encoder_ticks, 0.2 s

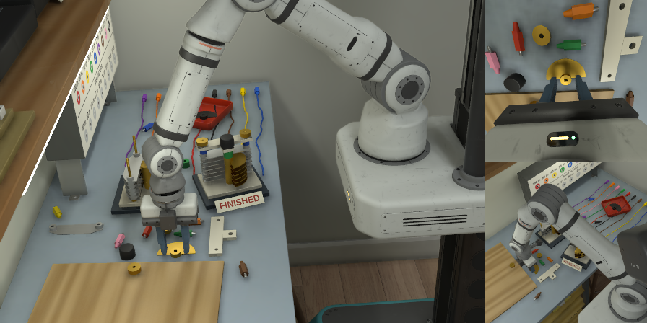R joints -18 44 109 0 26 -70, 542 154 22, 1 0 -100, -100 4 -1, 36. Torso joints 490. Base. Camera 374 1312 924, 1 -85 -52, -100 3 -6
1846,2553,3291,2044,2345,1254,36,490,0,0,2048

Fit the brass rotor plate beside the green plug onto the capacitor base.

1846,2561,3290,2043,2337,1254,36,490,0,0,2048
